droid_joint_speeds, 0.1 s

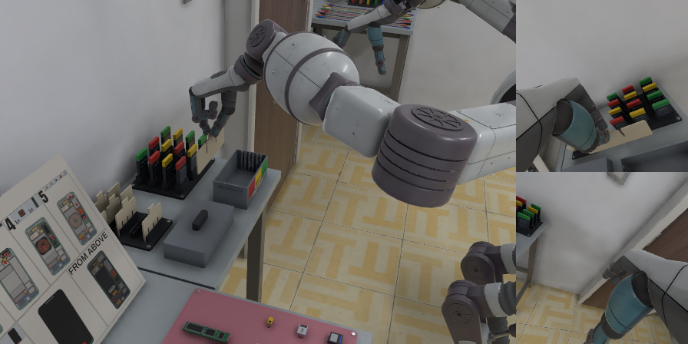R joints 140 36 -81 130 72 -98 91, 601 -5 240, 0 0 -100, 100 0 0, 119, tips 21 -14 152, 30 130 154, 6 130 155. L joints -13 105 55 113 63 -71 67, 740 483 190, 8 3 -100, -90 -43 -8, 0, tips 21 -49 153, 25 -68 155, 9 -55 79. Torso joints 287. Base. Camera 84 1313 738, 45 -72 -53, -83 -55 4

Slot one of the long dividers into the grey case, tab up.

[0.00, -0.01, 0.00, -0.01, 0.00, 0.00, 0.00, 0.00, 0.000, 0.000, 0.000, 0.000, 0.000, 0.000, 0.000, 0.000, 0.000, -0.03, 0.17, -0.06, 0.28, -0.09, -0.08, 0.45, 1.00, 0.000, 0.000, 0.000, 0.000, 0.000, 0.000, 0.000, 0.000, 0.000, 0.000, 0.000, 0.000, 0.00]
